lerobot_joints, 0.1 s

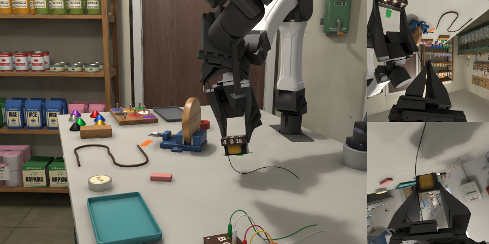R joints 43 4 123 2 68 -3, 327 33 88, 27 76 -58, -87 46 20, 49. L joints 20 1 96 38 43 -49, 405 63 224, 19 -85 -49, 98 12 18, 5. Camera 565 859 335, -14 -96 -24, -99 15 0
{"right_j1.pos": 43.1, "right_j2.pos": 3.8, "right_j3.pos": 123.3, "right_j4.pos": 1.9, "right_j5.pos": 68.2, "right_j6.pos": -2.8, "right_grip.pos": 65, "left_j1.pos": 20.4, "left_j2.pos": 1.3, "left_j3.pos": 96.0, "left_j4.pos": 38.3, "left_j5.pos": 43.0, "left_j6.pos": -49.0, "left_grip.pos": 6}

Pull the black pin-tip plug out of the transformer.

{"right_j1.pos": 47.2, "right_j2.pos": 10.7, "right_j3.pos": 114.0, "right_j4.pos": 5.0, "right_j5.pos": 79.1, "right_j6.pos": 2.8, "right_grip.pos": 51, "left_j1.pos": 17.8, "left_j2.pos": 3.6, "left_j3.pos": 91.7, "left_j4.pos": 39.8, "left_j5.pos": 48.0, "left_j6.pos": -49.4, "left_grip.pos": 0}
